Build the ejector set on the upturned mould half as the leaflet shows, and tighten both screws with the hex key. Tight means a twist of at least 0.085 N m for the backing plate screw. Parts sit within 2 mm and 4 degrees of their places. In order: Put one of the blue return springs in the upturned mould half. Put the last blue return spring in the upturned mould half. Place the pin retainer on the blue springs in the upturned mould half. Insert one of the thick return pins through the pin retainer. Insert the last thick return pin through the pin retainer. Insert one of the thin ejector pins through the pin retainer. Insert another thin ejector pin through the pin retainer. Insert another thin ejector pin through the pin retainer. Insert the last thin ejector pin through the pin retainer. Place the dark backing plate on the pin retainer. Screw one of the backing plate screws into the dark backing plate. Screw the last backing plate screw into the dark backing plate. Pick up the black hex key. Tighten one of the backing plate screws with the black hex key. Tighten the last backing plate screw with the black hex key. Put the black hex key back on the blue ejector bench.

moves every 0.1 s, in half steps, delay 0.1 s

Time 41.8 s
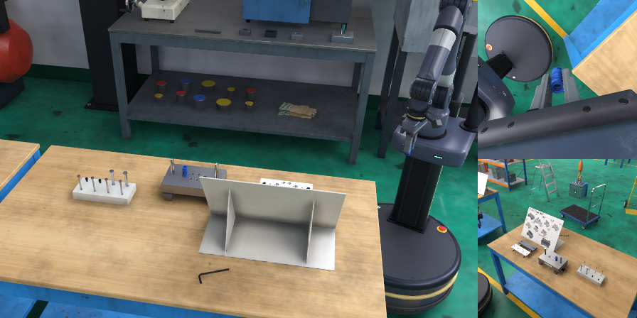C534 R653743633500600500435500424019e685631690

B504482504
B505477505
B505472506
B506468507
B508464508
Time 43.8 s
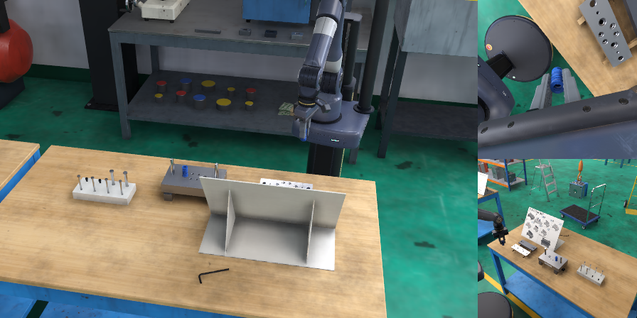C534 R557743656500600500448500414019e580631716

B516428516
B516428516
B515430515
B515429516
B515431515
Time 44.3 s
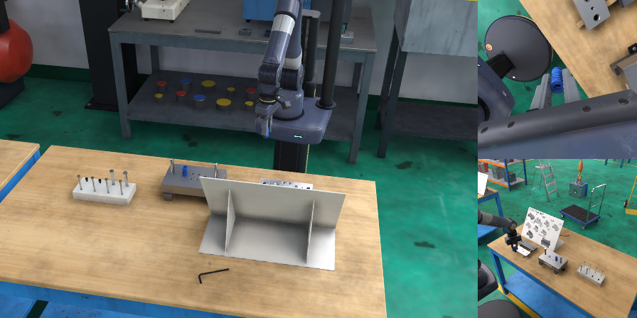C534 R523743659500600500454500411019e541631721

B514435514
B514437514
B513439514
B512441513
B512443512
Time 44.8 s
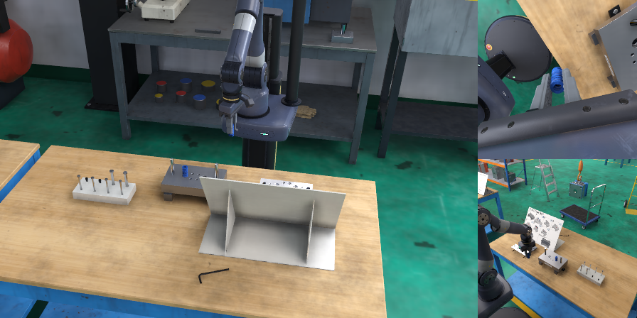C534 R492743661500600500458500409019e508631724

B512447512
R500500500 B511451511
B509454510
B508459509
B508463508
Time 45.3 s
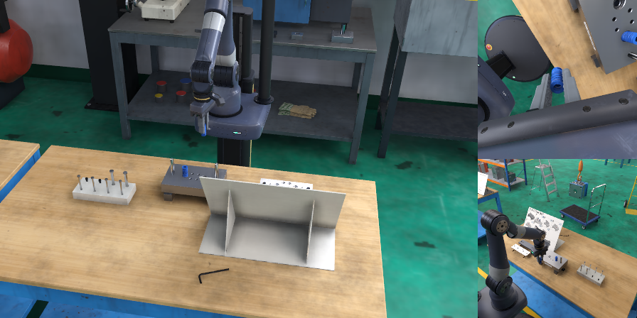C534 R469743661500600500462500407019e482631724

B507466508
B506471507
B505475505
B504480504
B503485503
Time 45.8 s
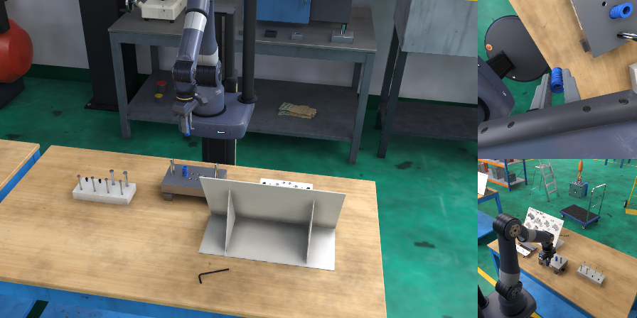C534 R456743660500600500464500407019e469631724

B502490502
B501494501
hold
hold
hold
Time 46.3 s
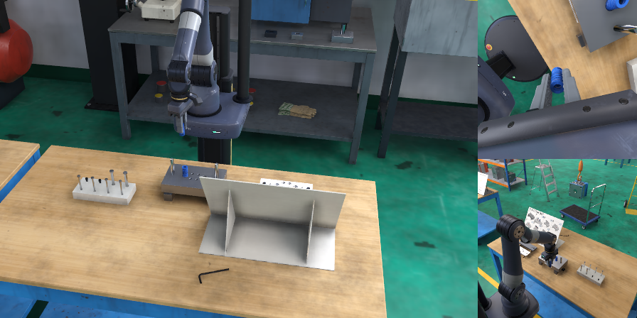C534 R453743660500600500465500406019e464631724

hold
R509504484500498500500
R521508463500494500500
R533512438500492500500
R541516422500490500500
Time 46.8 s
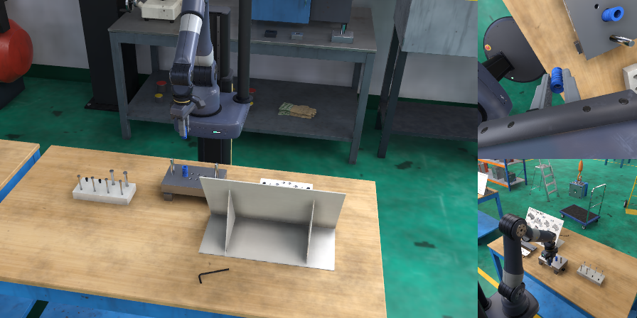C534 R457745652500600500468500405019e464632717

R546520414500488500500
R551520409498486499500
R551520409498486499500
R547520412498488499500
R536526433498490499500
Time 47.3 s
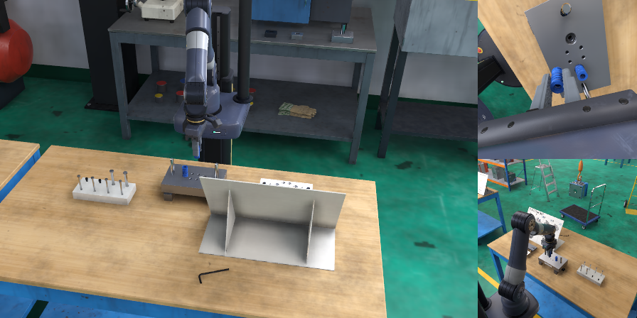C534 R471751628500600501480501402019e468641695

R526534455498494499500
R512536475498496499500
R503534490
R500520500
hold
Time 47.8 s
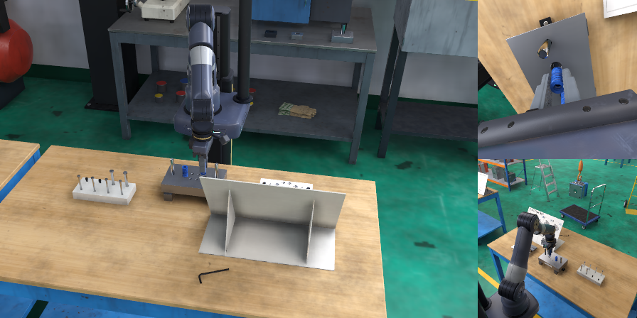C534 R474760621500600500483500401019e470647686

hold
hold
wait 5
R501510503
R503520504
R503522504
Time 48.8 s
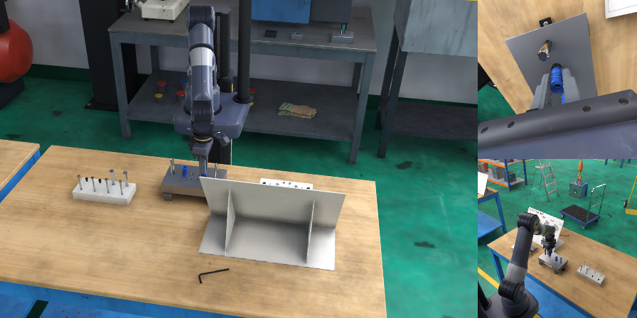C534 R475762621500600500483500401019e470648685

R501516503
R499514502
R499510502
R500508500
hold
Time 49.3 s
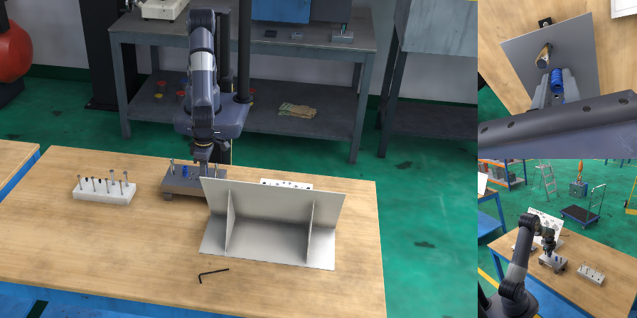C534 R475766621500600500483500401019e470650683

hold
hold
R499498502500500500514
R499498502500500500513
hold
hold
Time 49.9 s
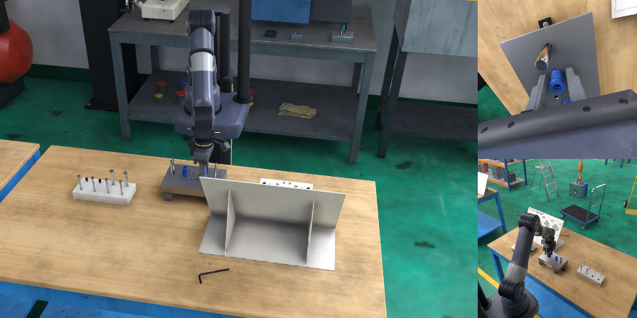C534 R475766621500600501484500401032e470650683

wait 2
R499478502
R499456502
R502438501
R506432501498500499504
R524434502
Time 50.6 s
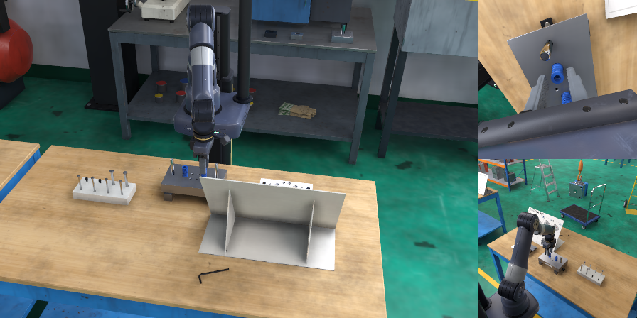C534 R475756621500600500484500401033e470645689

R546442503500500500507
R575466506
R595488507500500500508
R606498507
R604500506500500500507
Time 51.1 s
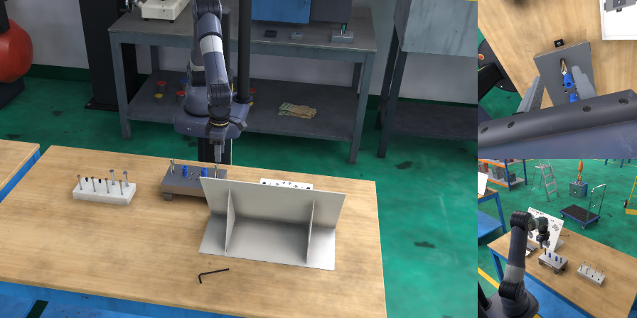C534 R491746622500600500484500401051e476643693

R606498507
R609498506501500498508
R607500505
R604502506500500500507
R597508507
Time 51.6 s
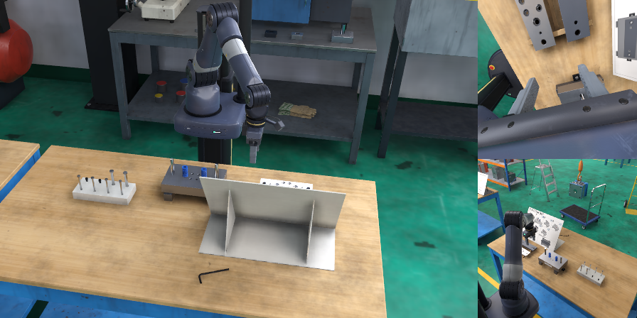C534 R524746624499600500483500401070e493649690

R586518507499500497503
R566532505
R551546503
R533562503500500500500
R518568501
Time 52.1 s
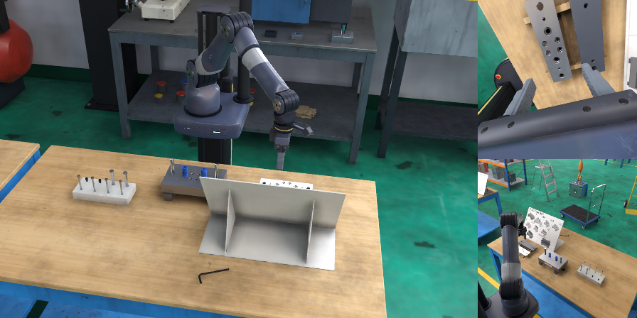C534 R544755625500600500483500401076e503657686

R505560503
R501546503
R499524502
hold
hold
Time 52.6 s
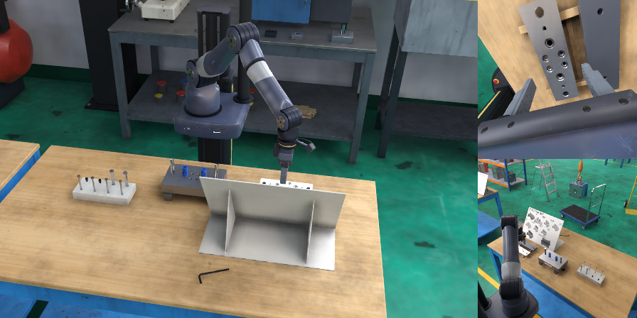C534 R546768625500600500483500401076e506662682

hold
R503518502
R509536500
R512544500
R507542499
R503538502
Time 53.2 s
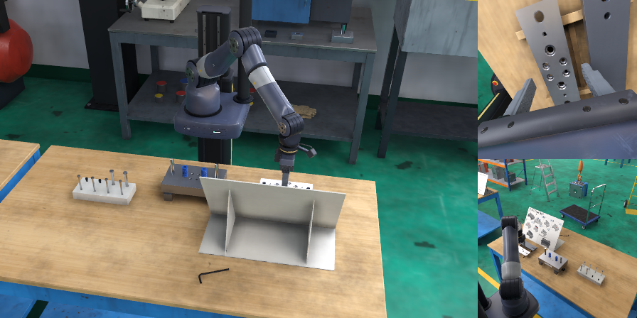C534 R548774624500600500483500401076e509666680

R499530502
R499516502
hold
hold
R497498501498500499460
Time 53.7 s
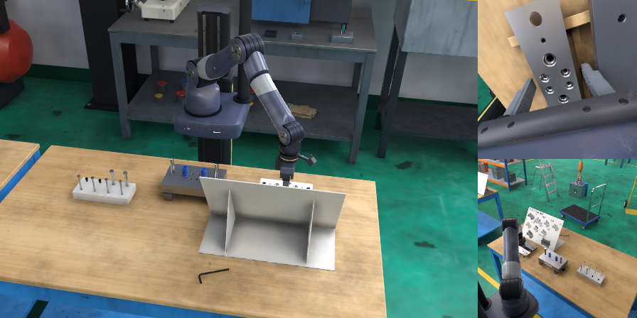C534 R549781624500600500483500401076e510670678

R497498501498500499460
R499498502500500500460
R499498502500500500460
R499498502500500500490
R499498502500500500490
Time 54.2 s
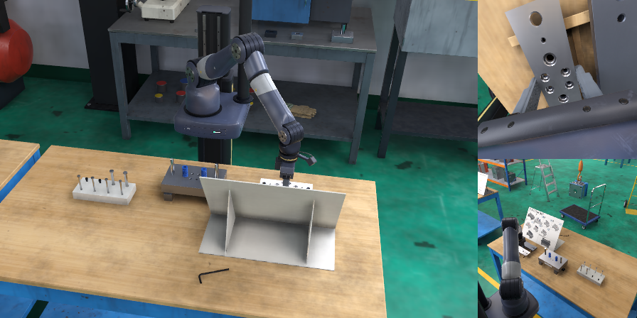C534 R548781624500600500483500401056e510670678

R499498502500500500490
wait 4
R499482502
R499464502
R500438500
R497416501
R497402501
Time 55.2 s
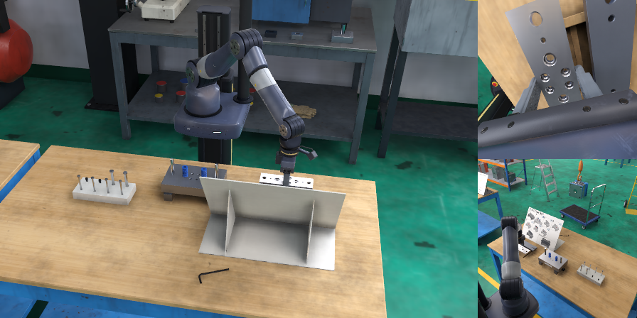C534 R548771625500600500483500401056e508664682

R493398501
R483408497
R470418497
R452440496
R438452492
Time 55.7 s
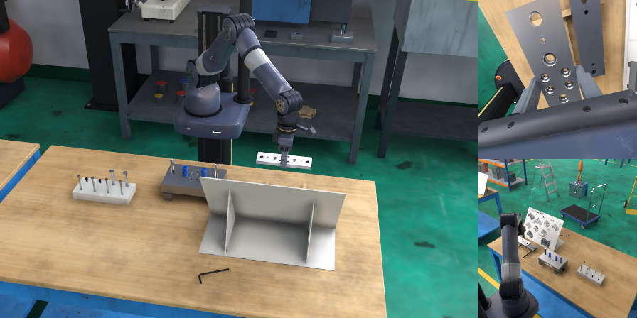C534 R543750624500600500483500401056e502655687

R419470489
R407484489
R400492490
R400494490
R398494489
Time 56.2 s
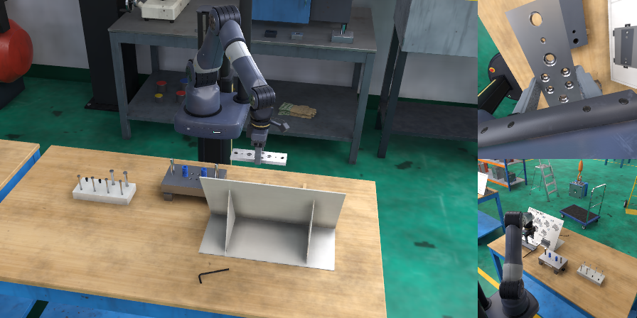C534 R517746620500600500483500401056e488648689

R397494488
R397494488
R398494489
R398494489
R398494489
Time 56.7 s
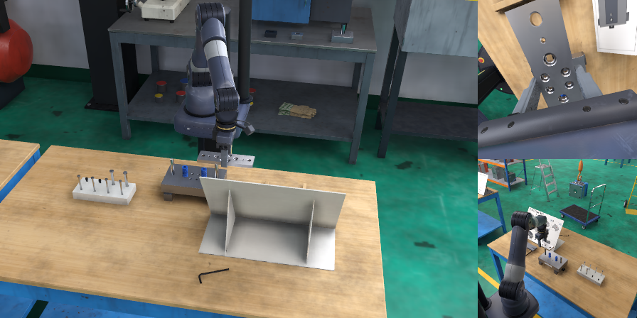C534 R491747616500600500483500401056e478646689

R397494488
R397494488500502500500
R400494490
R409494490500500500500
R430494493
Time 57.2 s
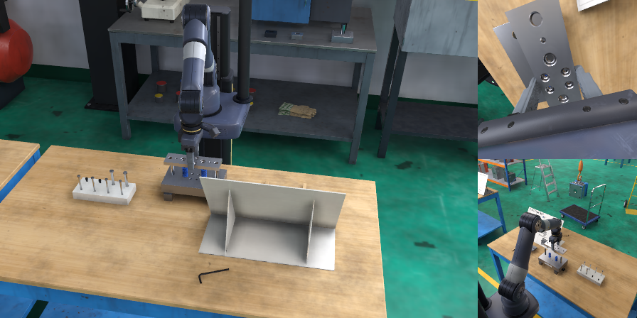C534 R462747612500600500483500401056e464647686

R453494494
R478492499
hold
hold
hold
